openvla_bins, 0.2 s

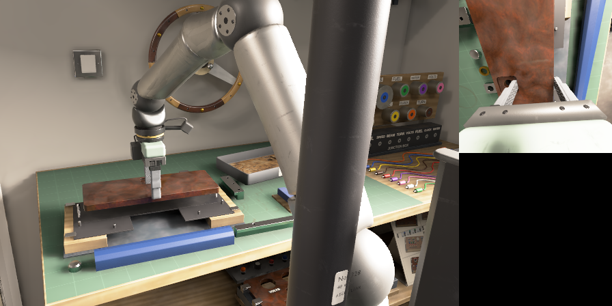R -187 82 934, -2 94 33, 37 31 -88, 76. Base. Camera 1333, 2 -95 -32

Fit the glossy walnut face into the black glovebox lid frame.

129 131 129 128 128 128 153 128 128 128
